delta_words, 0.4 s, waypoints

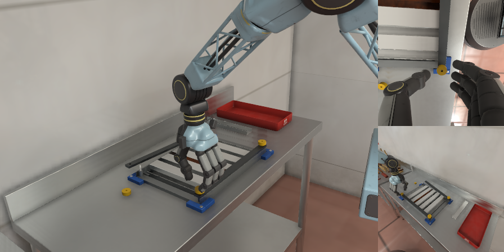R 0 571 933, 2 100 -2, 77 -3 -63, 49, tips 0 -37 176, 30 35 178, 0 35 178, -30 35 178. Camera 665, -2 40 92, 100 5 0

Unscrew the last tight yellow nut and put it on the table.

R right 2 down 4 near 2 cw 3 open 1t500500500i500500500m500500500r500500500
